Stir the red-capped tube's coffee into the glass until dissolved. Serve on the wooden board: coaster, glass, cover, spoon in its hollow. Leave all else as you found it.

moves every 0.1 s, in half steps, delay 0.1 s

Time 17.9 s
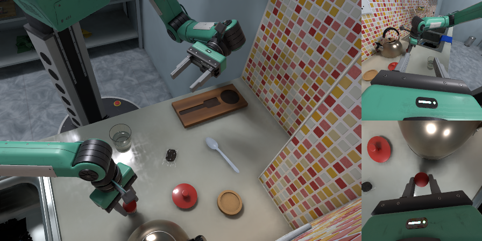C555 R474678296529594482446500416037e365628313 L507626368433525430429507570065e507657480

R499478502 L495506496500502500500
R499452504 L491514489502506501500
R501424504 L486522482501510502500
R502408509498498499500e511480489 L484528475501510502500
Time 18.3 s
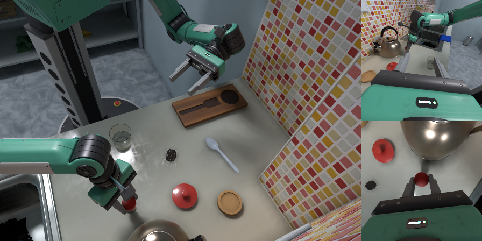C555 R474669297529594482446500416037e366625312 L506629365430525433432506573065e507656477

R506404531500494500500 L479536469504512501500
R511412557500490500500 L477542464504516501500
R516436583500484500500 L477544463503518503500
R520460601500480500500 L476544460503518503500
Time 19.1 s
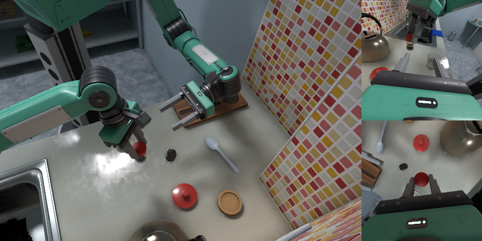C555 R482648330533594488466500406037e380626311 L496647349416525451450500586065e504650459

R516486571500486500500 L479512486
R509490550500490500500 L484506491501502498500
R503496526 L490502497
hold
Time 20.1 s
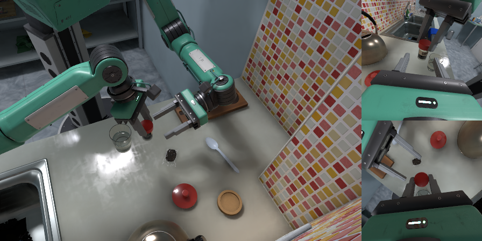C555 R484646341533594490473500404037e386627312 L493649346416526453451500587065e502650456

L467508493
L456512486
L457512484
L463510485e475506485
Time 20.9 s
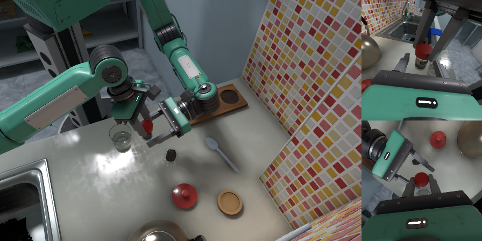C555 R484646341533594490473500404037e386628312 L481653341416526453451500587065e496652453

L499498504500500500460
L499498504500500500460
L499498504500500500460
L499498504500500500460
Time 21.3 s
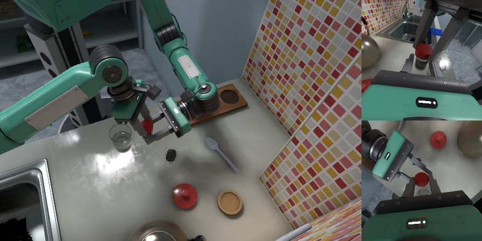C555 R484646341533594491473500404037e386628312 L481653341416526453451500587030e496652454

R499498502500500500500
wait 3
R499490502
R499484502
R501480502
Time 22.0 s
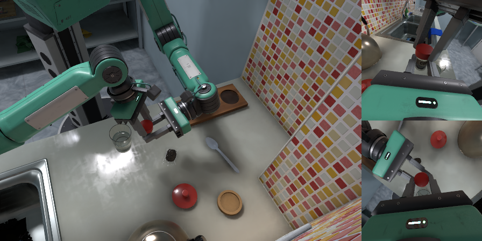C555 R484645341533594491473500404037e387627312 L481653341416526453451500587029e496652453

R501476502 L501502504
R499474502
R498476499
R495470488
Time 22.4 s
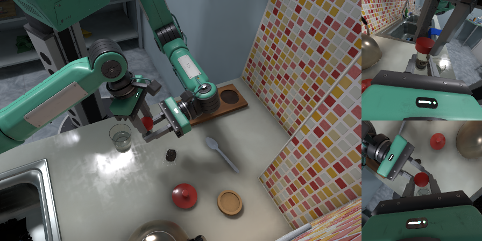C555 R484641341533594491473500404037e388625311 L481653341416526453451499587029e496652454

R495466474e492470483 L499498502
R493478465e481460480
R493490465e477470485
R495498480
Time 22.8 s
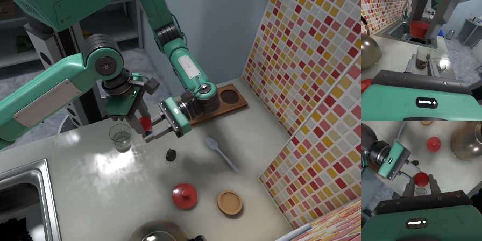C555 R483636335533594491473500404037e384619308 L481653341416526453451499587029e496652453

R497498495
hold
hold
hold
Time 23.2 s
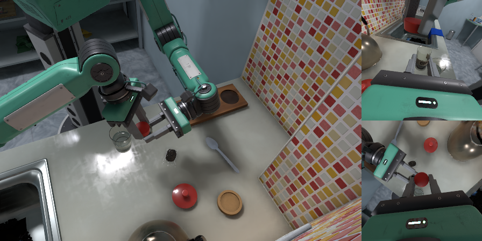C555 R483636333533594491473500404037e384618308 L481653341416526453451499587029e496652453

hold
L483500518512498508500
L464502534529498516500
L447504550546498523500
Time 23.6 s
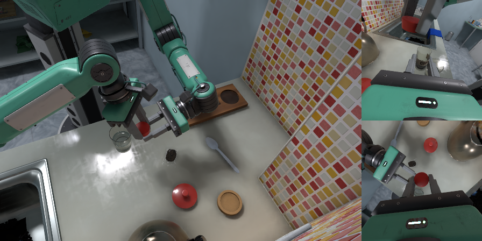C555 R483636332533594491473500404037e383618308 L478654344415526455451488586029e495655456

L434504558557498528500
L428506563560496529500e476534535
L430508564563496528500e474532534
L433506560565498526500
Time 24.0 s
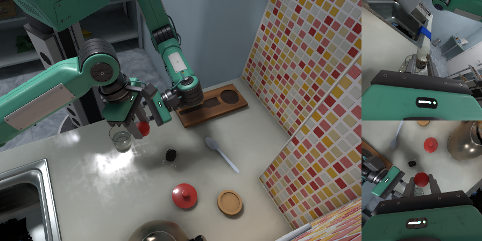C555 R483636333533594491473500404037e383618308 L463655357411526464455443569029e490662465

L440506552564498524500
L456508538563498522500
L470508525561498519500
L485506508560496517500
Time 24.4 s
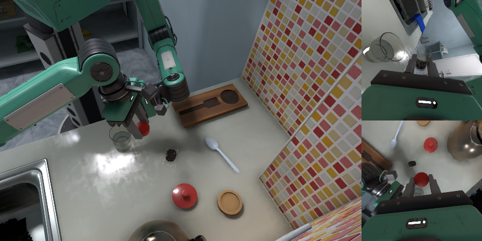C555 R483636333533594491473500404037e384618308 L453657365407526474467412533029e488664468

L496506499558496514500e503488476
L502506494555498511500
L505504491553496511500
L503502490545494508500
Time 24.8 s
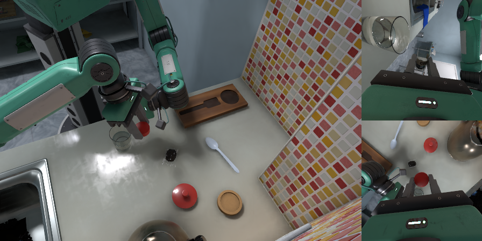C555 R483636333533594491473500404037e384618308 L453659363405526482476403492029e489661463

L502500494538492506500
L499498496536492506500
L499498496534492505500
L500498494534492505500
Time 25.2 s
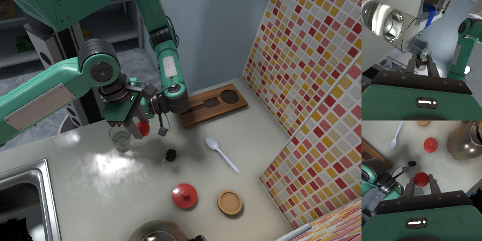C555 R483636333533594491473500404037e384618308 L453659361405526484481409464029e490660461

L500498492534490505500
L500496492534490505500
L500496492534490505500
L500496492532492505500e498494485
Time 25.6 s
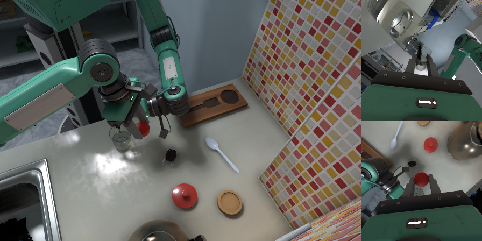C555 R483636333533594491473500404037e384618308 L453659359405526484489421440029e491658459

L500496494526494505500
L501496498513496504500
L501498502504498501500
hold
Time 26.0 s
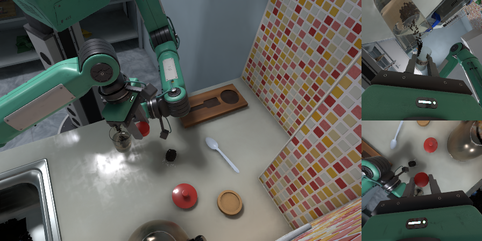C555 R483636333533594491473500404037e384618308 L454659358405526484493428431029e491658458

L499498504
hold
L499498504498500499500
L500498506486504498500
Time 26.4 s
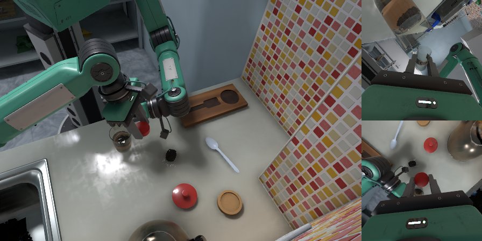C555 R483636333533594491473500404037e384618308 L453659358405526484492428431029e491658458

L499498510472508494500
L500498516455512492500
L499498520439516489500
L498496522430518489500
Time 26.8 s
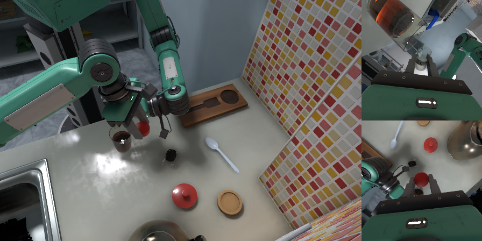C555 R483636333533594491473500404037e384618308 L453659360405526484483411458029e491659460

L496496524427516488500
L494494523423512485500e486520527
L495492519421508484500e481522530
L504488507422506482500
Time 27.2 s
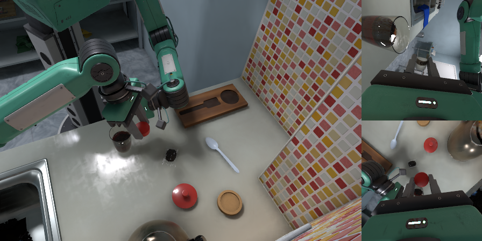C555 R483636333533594491473500404037e384618308 L453658364406526478471406515029e488663466

L519488493423504479500
L541488472423504477500
L561490453424504475500
L573488439425504471500
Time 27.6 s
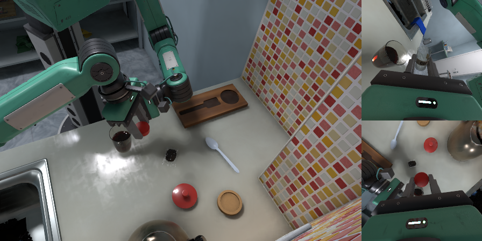C555 R483636333533594491473500404037e384618308 L461656359409526467458435563029e490662465

L578488435426504469500e519466453
L573488437432502469500
R500496506 L565490445440502471500
R501496519 L549492460454502477500
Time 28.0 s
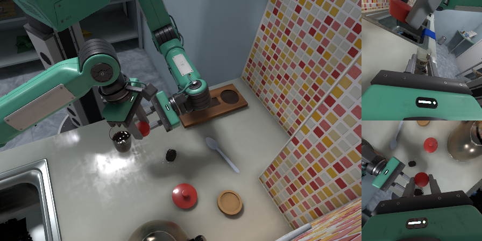C555 R483636333533594491473500404037e384618308 L477654345414526456451484586029e494655456

R504500532 L534494474469502483500
R505508541 L517496490486500492500
R507518541
R503524528
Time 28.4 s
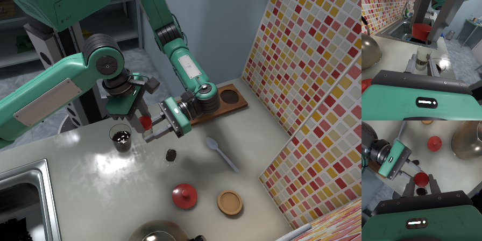C555 R484638340533594491473500404037e388621309 L481653341416526453451499587029e496652454

R501522513
R499514504 L498498501498500499500
hold
hold
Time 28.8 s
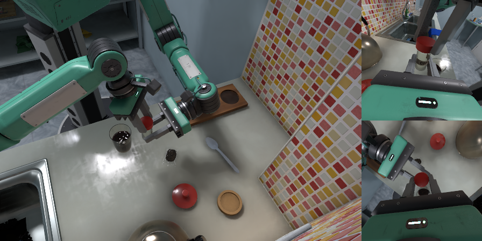C555 R484642341533594491473500404037e387622310 L481653341416526453451500587029e496652454

hold
hold
R499498504
hold
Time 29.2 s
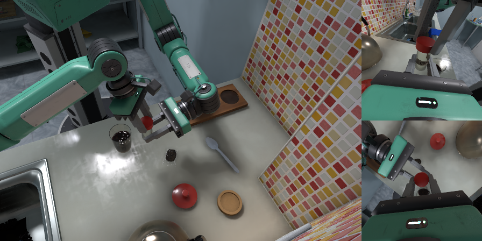C555 R484642341533594491473500404037e387622310 L481653341416526453451500587029e496652454

hold
hold
hold
hold
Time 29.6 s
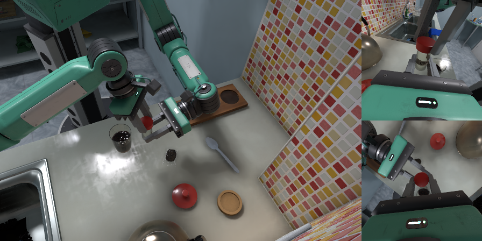C555 R484642341533594491473500404037e387622310 L481653341416526453451500587029e496652454

hold
hold
hold
hold
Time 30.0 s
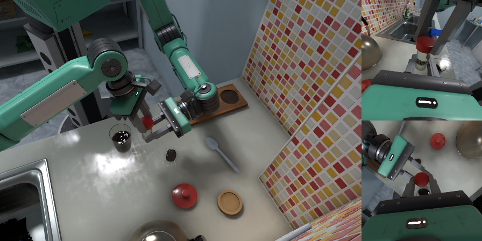C555 R484642341533594491473500404037e387622310 L481653341416526453451500587029e496652454

hold
hold
hold
hold
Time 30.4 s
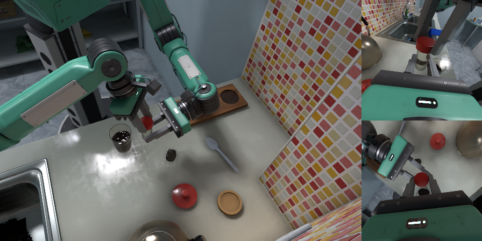C555 R484642341533594491473500404037e387622310 L481653341416526453451500587029e496652454

hold
hold
hold
hold
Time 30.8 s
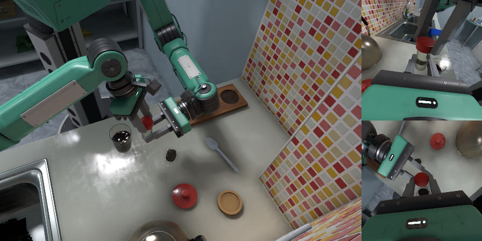C555 R484642341533594491473500404037e387622310 L481653341416526453451500587029e496652454

hold
hold
hold
hold
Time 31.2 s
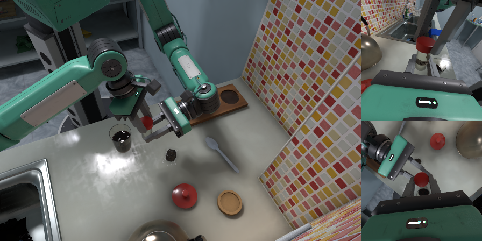C555 R484642341533594491473500404037e387622310 L481653341416526453451500587029e496652454

hold
hold
hold
hold
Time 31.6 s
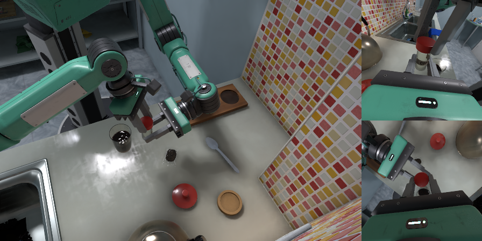C555 R484642341533594491473500404037e387622310 L481653341416526453451500587029e496652454

hold
hold
hold
hold
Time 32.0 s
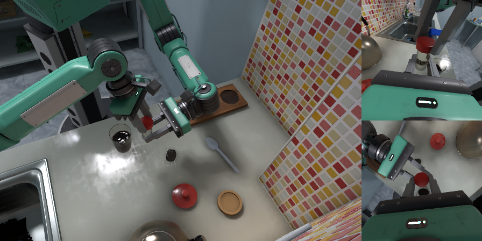C555 R484642341533594491473500404037e387622310 L481653341416526453451500587029e496652454

hold
hold
hold
hold
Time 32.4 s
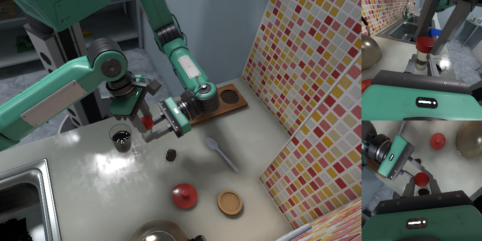C555 R484642341533594491473500404037e387622310 L481653341416526453451500587029e496652454

hold
hold
hold
hold
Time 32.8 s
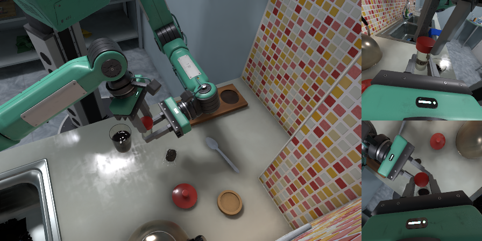C555 R484642341533594491473500404037e387622310 L481653341416526453451500587029e496652454

hold
hold
hold
hold
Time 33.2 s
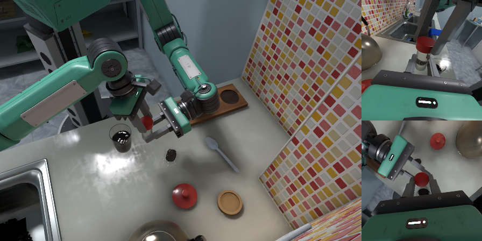C555 R484642341533594491473500404037e387622310 L481653341416526453451500587029e496652454

hold
hold
hold
hold
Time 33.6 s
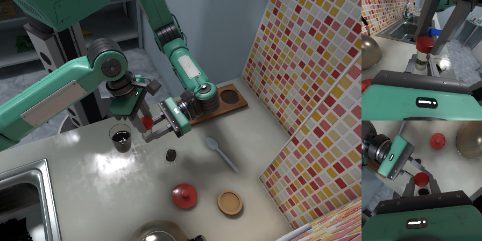C555 R484642341533594491473500404037e387622310 L481653341416526453451500587029e496652454

hold
hold
hold
hold
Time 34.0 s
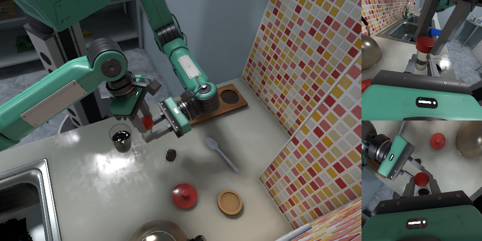C555 R484642341533594491473500404037e387622310 L481653341416526453451500587029e496652454

hold
hold
hold
hold
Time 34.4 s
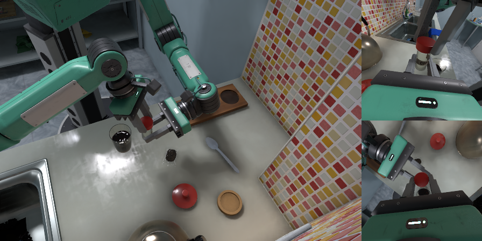C555 R484642341533594491473500404037e387622310 L481653341416526453451500587029e496652454

hold
hold
hold
hold
